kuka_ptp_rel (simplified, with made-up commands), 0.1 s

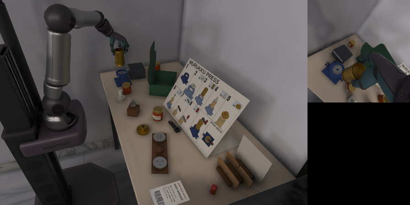R joints -6 16 56 95 -47 56 65, 410 357 235, 0 0 -100, 97 24 -1, 50, tips 16 13 125, 24 78 125, 6 77 125, -10 43 56, -22 42 51. Torso joints 556. Base. Camera 213 -826 731, 27 76 -59, 94 -33 1

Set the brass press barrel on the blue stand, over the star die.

PTP_REL {A1 1.94, A2 1.34, A3 1.67, A4 0.37, A5 1.23, A6 -3.33, A7 -6.36}
GRIP(34.9)
